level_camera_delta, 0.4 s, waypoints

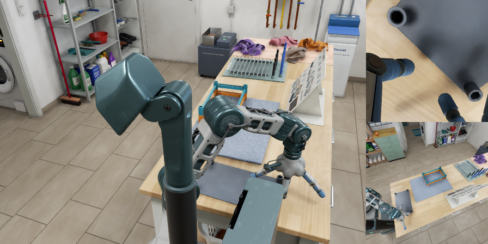R 347 874 869, 0 100 1, 42 0 91, 54, tips 0 -36 158, 124 0 138, 0 36 157, -124 0 138. Base. Camera 1812, -2 55 84, 100 4 0

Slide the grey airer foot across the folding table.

R496547500500501500499t500500500i500500499m500500500r500500501 B500500500
